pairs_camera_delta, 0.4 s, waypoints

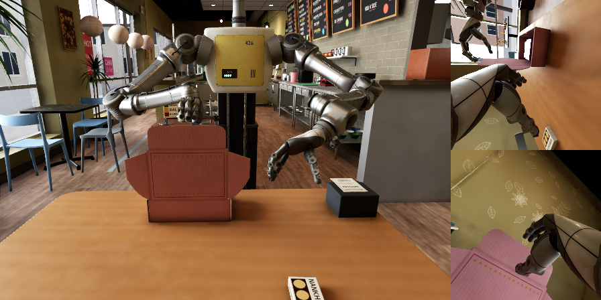R -93 -67 797, 2 72 -69, 1 -69 -72, 64, tips 12 11 134, 24 91 136, 7 91 136, -11 91 131. L 189 77 769, -23 86 -45, 95 9 -32, 104, tips 9 10 133, 25 -112 135, 7 -112 136, -11 -113 131. Base. Camera 1193, 0 -96 -28

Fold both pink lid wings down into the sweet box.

R: position x=-2 y=+12 z=-8 grip=+1 thumb thumb_x=+0 thumb_y=+0 thumb_z=+0 index index_x=+0 index_y=+0 index_z=+0 middle middle_x=+0 middle_y=+1 middle_z=+0 ring ring_x=+0 ring_y=+0 ring_z=+0 | L: position x=+0 y=+0 z=+0 grip=-3 thumb thumb_x=+1 thumb_y=-4 thumb_z=+1 index index_x=+0 index_y=+0 index_z=+0 middle middle_x=+0 middle_y=+0 middle_z=+0 ring ring_x=+0 ring_y=+4 ring_z=+0 | base forward=+0 left=+0 turn_left=+0.0
